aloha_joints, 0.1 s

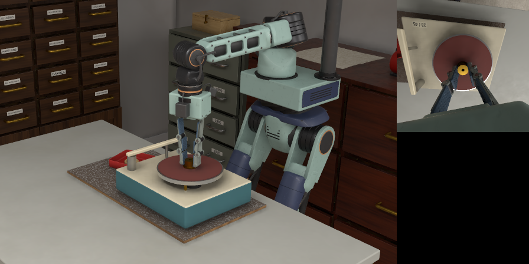R joints -50 75 -75 63 -109 -85 150, 628 220 141, -1 2 -100, -34 94 2, 27. Torso joints 386. Base. Camera 1704 1394 828, -64 -68 -36, -73 68 2
[-0.871, 1.311, -1.317, 1.105, -1.899, -1.480, 2.612, 0.20, 0.386, 0.000, 0.000, 0.000]

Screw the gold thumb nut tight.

[-0.869, 1.316, -1.313, 1.107, -1.897, -1.474, 2.600, 0.30, 0.386, 0.000, 0.000, 0.000]
